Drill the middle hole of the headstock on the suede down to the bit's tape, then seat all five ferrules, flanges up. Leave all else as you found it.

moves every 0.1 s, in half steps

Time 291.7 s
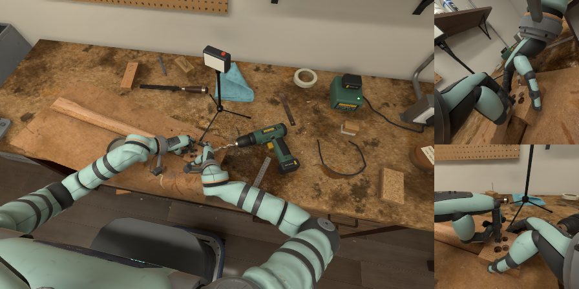C563 R469682336436571529541500591067t512499605i517579606m503579606e550644264 L466679339534594509421534448000t518463568i515462604m505463563e369664293

L499496502i497484503
L498484499i497484503
L490464497i497484502
Rt504525500i499480500 L476446493i499495501
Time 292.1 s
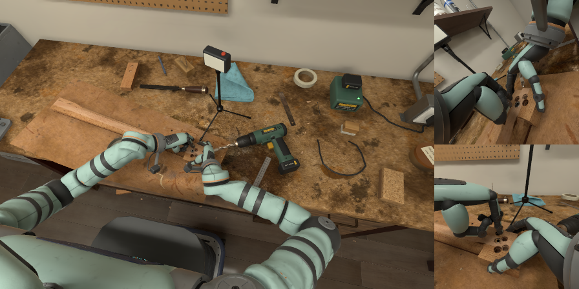C563 R469682337436571529541500591067t512499605i518579606m503579605e551644264 L464674339533594509421533448000t518463568i513450607m505463563e368663294

L456440496i501506499
L444444501i501508498
L461466501i501506498
L487488499500500500500i501504499
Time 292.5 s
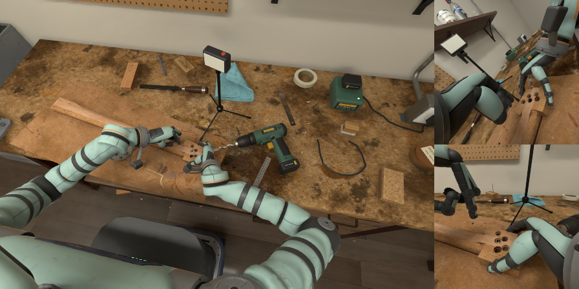C563 R469682336436571529541499591067t512498605i518579606m503579605e551644264 L456665339533594509421533448000t518463568i514459605m505463563e360659296

hold
hold
hold
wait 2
Lt500500502i499497501
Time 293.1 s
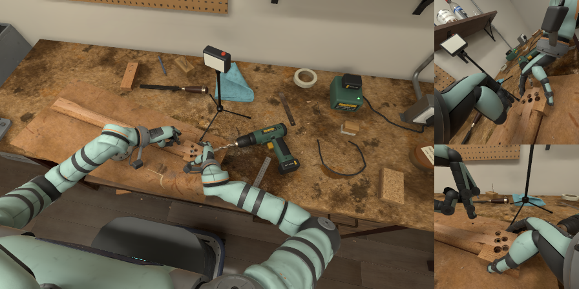C563 R469682336436571529541499591067t513498605i518578606m503578605e551644264 L456665339533594509421533448000t518463568i515460605m505463563e360659296

L499498497t499502515i498486503
Lt497516532i497468503
Lt496536533i499459499
Lt496544520i500465496
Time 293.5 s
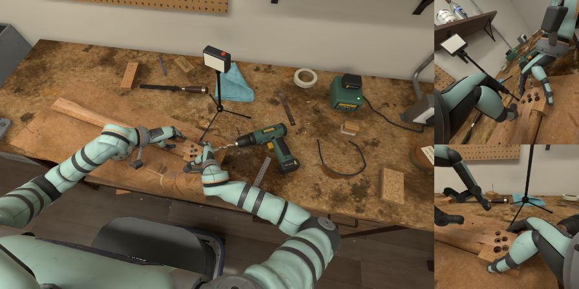C563 R469682336436571529541499591067t513498605i518578606m503578605e551644264 L456665339533594509421533448028t514485603i512425607m505463563e360659296

hold
Lt499517498
hold
hold
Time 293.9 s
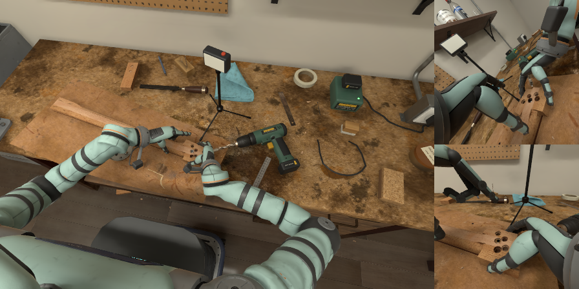C563 R469682336436571529541499591067t513498605i518578606m503578605e551644264 L456665339533594509421533448060t512510603i513411604m505463563e360659296

L469502499499490506500t500491501i500506502
L441504499498480512500t500485501i500511502
L433506497498478515500t500486500i500512501
L431506496498478515500t500489500i500511500e470502476
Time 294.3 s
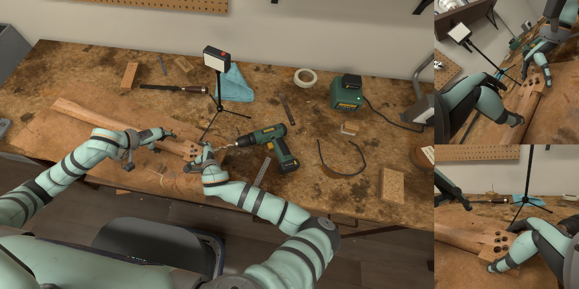C563 R469682336436571529541499591067t513498605i518578606m503578605e551644264 L444667339523597512427525437039t513495604i513423606m505463563e355659293

L432506499498478515500t500489500i500509499
L434506500498478515500t500486500i500511500
L434506500498478515500t500488500i500512500
L435508498497478514500t500491500i500512500
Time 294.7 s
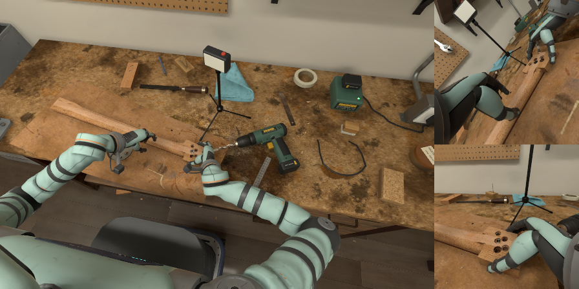C563 R469682336436571529541499591067t513498605i518578606m503578605e551644264 L428669339511599513436517425018t513481605i513437606m505463562e348659288

L435508498497478514500i500509500
L432506499498478515500t501487496i502515496m500500499
L436506499498478515500t500499500i500502500m501500500
L441508499498480515500t500497499i500504499m501500500
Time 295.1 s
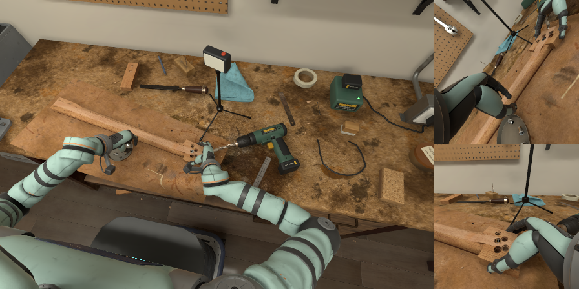C563 R469682336436571529541499591067t513498605i518578606m503578605e551644264 L414671339498599512448509415006t513474603i514447604m506464562e341657283

L447510500498482512500t502478491i503522490m500500498
L453510499499484511500t500502501i499499501m499500500
L457510499499486511500t501493498i500505498m499500500
L460508498499486511500t500509503i498490503m500500501
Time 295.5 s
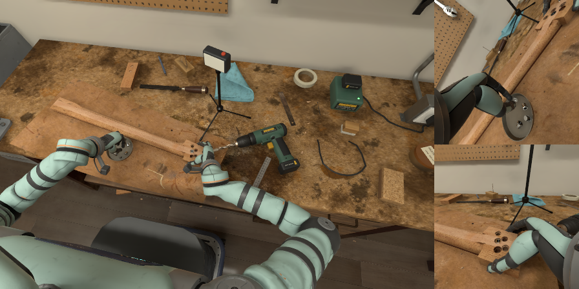C563 R469682336436571529541499591067t513498605i518578606m503578605e551644264 L403674339489599509458504409000t513467602i514455603m505463562e337656280

L463510497500486509500m500500501
L464510498500488509500
L463510497498488508500i499497501
L466510499499488506500
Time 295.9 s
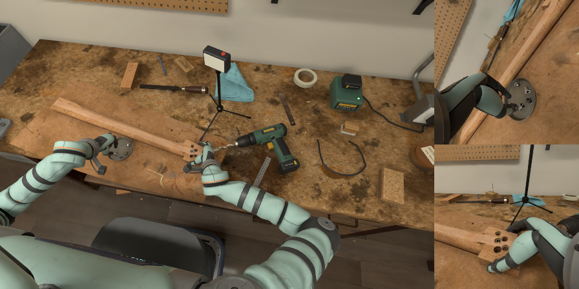C563 R469682336436571529541499591067t513498605i518578606m503578605e551644264 L394677339482598507467501406007t513475604i513447605m505463563e334655276

L479506500500494504500
hold
hold
hold
hold
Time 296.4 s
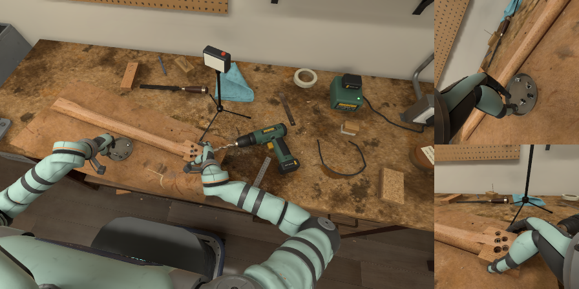C563 R469682336436571529541499591067t513498605i518578606m503578605e551644264 L393677339481598506468500405007t513475604i513446605m505463563e334655275

L499508497500506500500
L499520497500510500500
L500522500500510500500
L500516500502508501500
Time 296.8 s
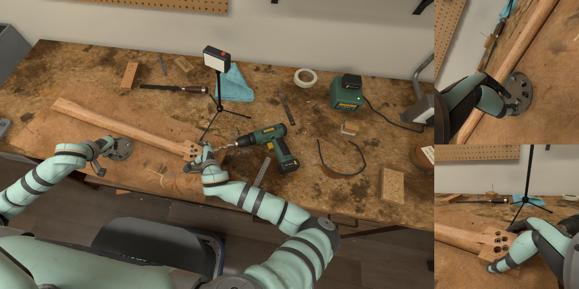C563 R469682336436571529541499591067t513498605i518578606m503578605e551644264 L393682339481598508463500407007t513475604i513446605m505463563e332654274

L499512497
L499510497
L501508498
L501508498
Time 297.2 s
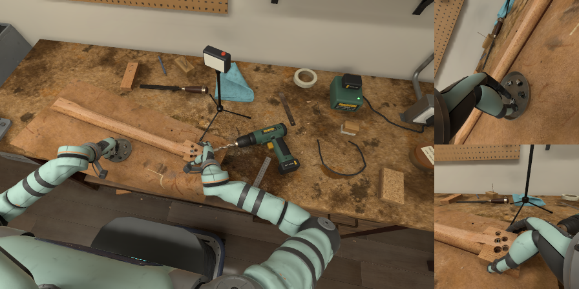C563 R469682336436571529541499591067t513498605i518578606m503578605e551644264 L393685339481598508462500408007t513475604i513446605m505463563e332654273

hold
hold
hold
Lt500498500i500502500
